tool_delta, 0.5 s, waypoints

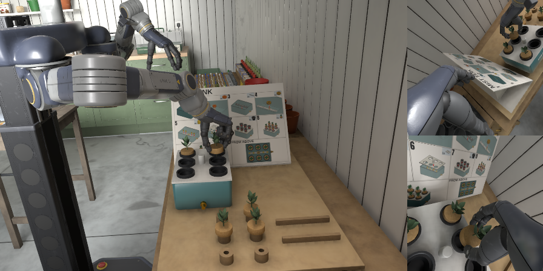R 13 396 915, 0 100 0, 82 0 57, 36, tips 15 21 124, 24 72 125, 7 72 125, -10 43 56, -22 42 51. L -168 199 1229, 0 100 0, -92 0 40, 96, tips 15 12 123, 21 -106 124, 4 -106 125, -13 -107 122, -28 -104 102. Base. Camera 560, -2 37 93, 100 6 0

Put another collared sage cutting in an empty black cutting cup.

R496500526500500499485t501511498i499495499m500495499r500499500l500500500 L500500500500500500500 B500500500
